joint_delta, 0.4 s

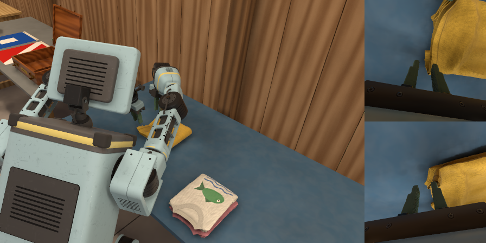R joints 144 4 -109 41 -59 98 -119, 653 -93 62, -17 3 -99, -44 -90 5, 26. L joints 144 12 -92 92 98 -82 54, 528 -33 65, 16 -13 -98, -45 -89 4, 26. Torso joints 230. Base. Camera -501 -548 872, 78 22 -58, 29 -96 3

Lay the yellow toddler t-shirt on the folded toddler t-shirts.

R520545513563509485517500 L526470496482511483508500
